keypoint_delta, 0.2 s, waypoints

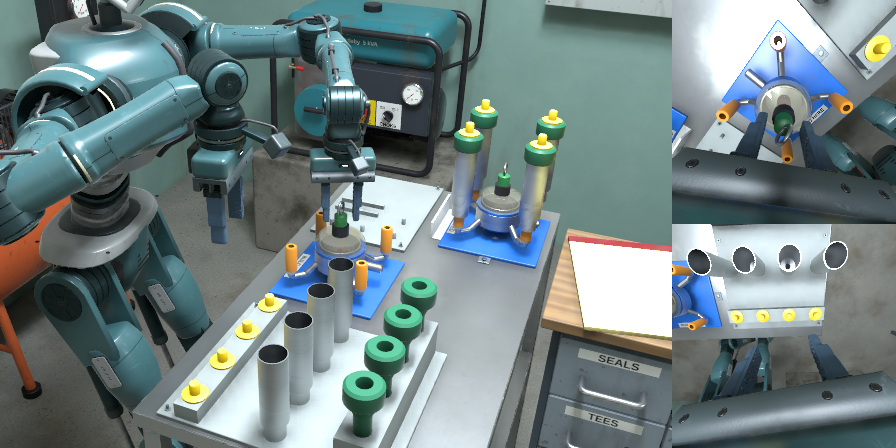R -141 510 896, 1 100 0, -20 1 -98, 62. L 22 646 1172, 0 100 0, -100 0 -9, 42. Base. Camera 783, 1 49 87, 100 -2 0

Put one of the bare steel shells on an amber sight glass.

R500500500 L501458504500499500500499502
